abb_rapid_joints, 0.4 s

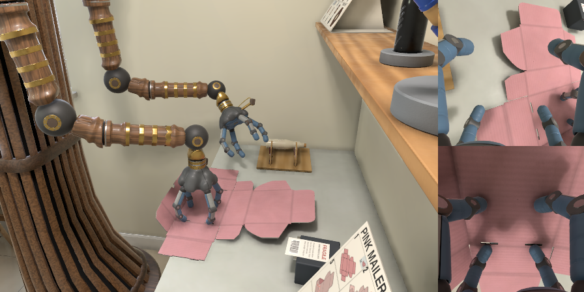R joints -3 5 -20 77 1 -82 67, 527 -69 780, 0 0 -100, 71 -70 0, 103, tips 0 -62 179, 60 -1 178, 0 61 178, -62 -1 178. L joints -48 -2 63 89 45 -64 103, 664 237 910, 56 -48 -68, 38 -57 72, 149, tips 0 84 179, 84 0 179, 0 -85 179, -85 0 179. Torso joints 629. Base. Camera 804 -1079 1490, -18 90 -40, 98 19 -2
T_ROB_R: MoveAbsJ [-2.8,4.6,-20.2,77.2,1.4,-81.5,67.4], vmax, fine, tool0;
T_ROB_R: g_MoveTo 103.0;
T_ROB_R: Set_thumb [0.0,-61.7,178.6];
T_ROB_R: Set_index [60.1,-0.6,178.0];
T_ROB_R: Set_middle [-0.4,61.0,178.3];
T_ROB_R: Set_ring [-61.5,-0.6,178.1];
T_ROB_L: MoveAbsJ [-47.8,-2.2,62.6,88.8,44.6,-63.6,102.6], vmax, fine, tool0;
T_ROB_L: g_MoveTo 149.3;
T_ROB_L: Set_thumb [0.0,84.4,179.1];
T_ROB_L: Set_index [84.4,0.2,179.0];
T_ROB_L: Set_middle [-0.1,-84.5,179.2];
T_ROB_L: Set_ring [-85.0,0.0,178.9];
Set_torso [629.4];
Set_base [0.0,0.0,0.0];

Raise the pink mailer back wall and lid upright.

T_ROB_R: MoveAbsJ [-2.9,4.7,-20.2,75.8,1.4,-80.0,67.6], vmax, fine, tool0;
T_ROB_R: g_MoveTo 108.2;
T_ROB_R: Set_thumb [0.0,-63.6,179.7];
T_ROB_R: Set_index [66.1,1.4,180.0];
T_ROB_R: Set_middle [0.7,65.0,179.4];
T_ROB_R: Set_ring [-63.5,0.5,180.0];
T_ROB_L: MoveAbsJ [-36.6,14.8,65.5,72.6,38.9,-65.8,95.5], vmax, fine, tool0;
T_ROB_L: g_MoveTo 149.7;
T_ROB_L: Set_thumb [0.0,83.8,179.0];
T_ROB_L: Set_index [84.7,0.2,179.0];
T_ROB_L: Set_middle [-0.1,-84.8,179.2];
T_ROB_L: Set_ring [-85.1,0.0,178.9];
Set_torso [628.2];
Set_base [0.1,0.0,0.0];
